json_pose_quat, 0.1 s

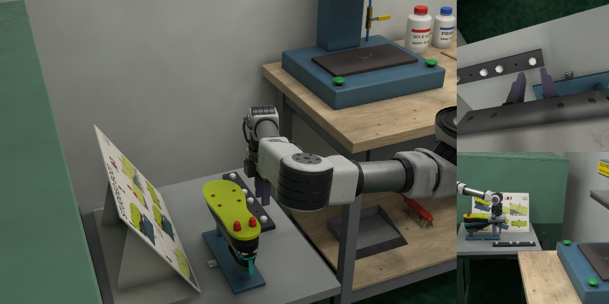R 691 7 873, 1 0 -100, -78 62 0, 28. Base. Camera 125 1052 1717, 46 -72 -51, -85 -52 -3
{"arm": {"position": [0.691, 0.007, 0.873], "rotation": [0.003, -0.435, 0.900, -0.001], "gripper": 0.028}, "base": [0.000, 0.000, 0.000]}

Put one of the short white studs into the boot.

{"arm": {"position": [0.691, 0.007, 0.849], "rotation": [0.004, -0.439, 0.899, -0.004]}}
